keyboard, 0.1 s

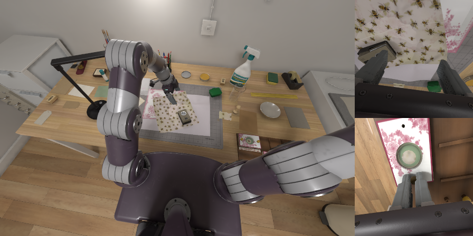R 542 652 130, -1 100 0, 15 0 99, 12. L -10 597 497, 35 94 -4, 19 -3 98, 94. Base. Camera 689, 0 87 50, 100 0 0

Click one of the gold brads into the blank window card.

R> f2 x12
